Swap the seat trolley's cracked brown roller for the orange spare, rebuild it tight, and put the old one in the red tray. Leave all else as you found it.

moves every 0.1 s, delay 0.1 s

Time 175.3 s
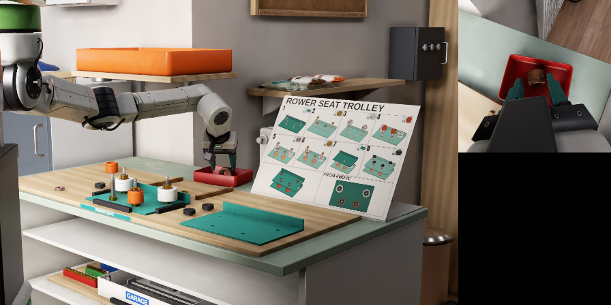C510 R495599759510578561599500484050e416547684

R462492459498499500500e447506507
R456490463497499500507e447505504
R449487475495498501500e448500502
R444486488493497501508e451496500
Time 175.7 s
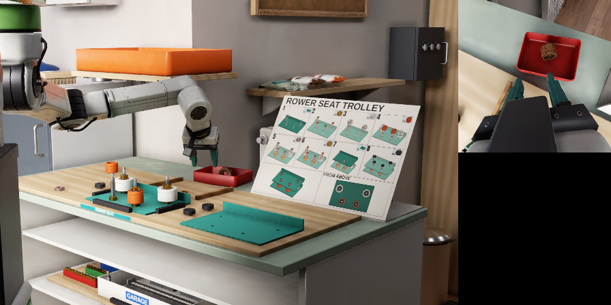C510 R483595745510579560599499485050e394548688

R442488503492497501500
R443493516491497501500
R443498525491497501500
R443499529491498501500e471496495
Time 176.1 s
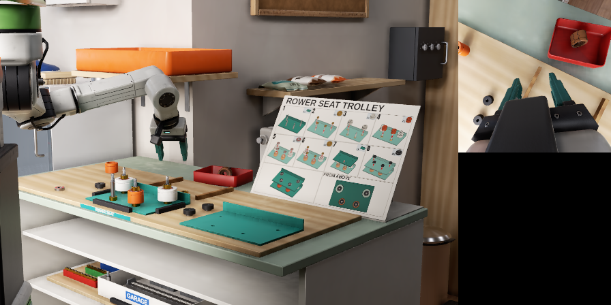C510 R457589743507585552599499489058e375548687

R444499530492498501500e475493496
R445499530492497502500e480492496
R447501532494497501500e485494497
R450503536495498501500
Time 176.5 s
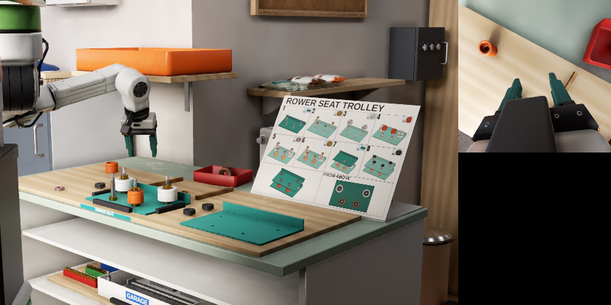C510 R434589756503591541600500492058e364545685

R454507540
R458509542499499500500
R467509535
R477507525501499500500
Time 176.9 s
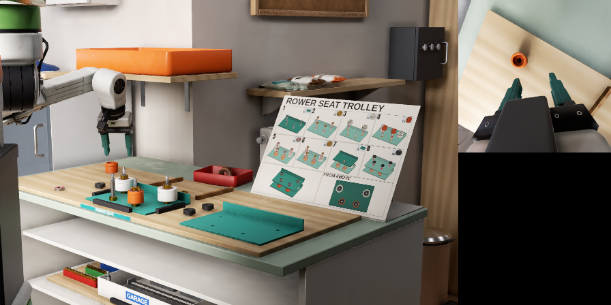C510 R414592772502593537600500494058e363544685

R488503514
hold
hold
hold
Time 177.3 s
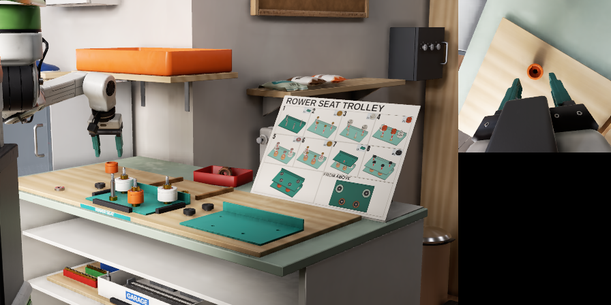C510 R408594779502593537600500495058e365543686

hold
R501506503
R502514506
R502522509
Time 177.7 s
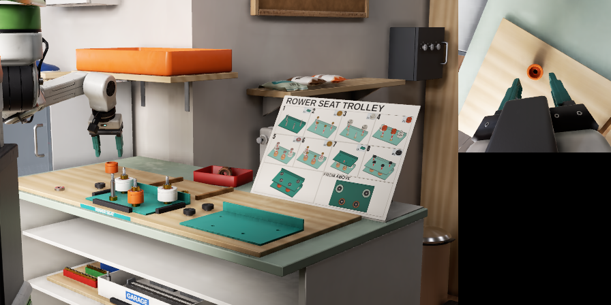C510 R408595780502593537600500495058e366543686

R502524510
R501520508
R501513505
R500506503
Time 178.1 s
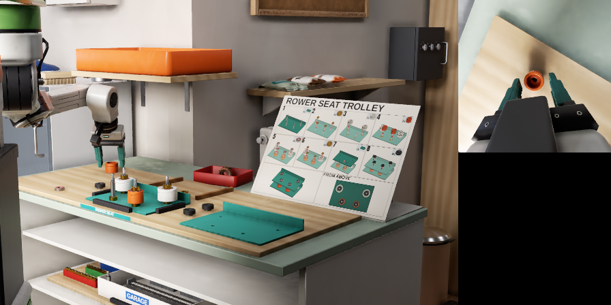C510 R409604783502593537600500495058e372546687

hold
hold
R500499500500500500469
hold
hold
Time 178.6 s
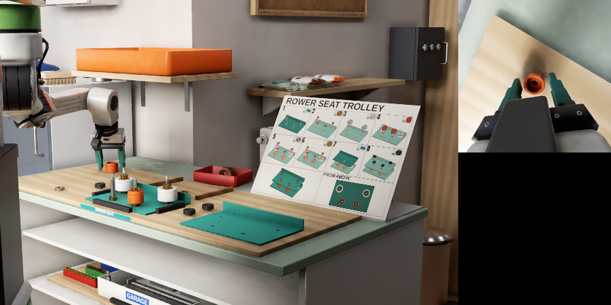C510 R409606784502593537600500495058e374546687

hold
hold
hold
hold
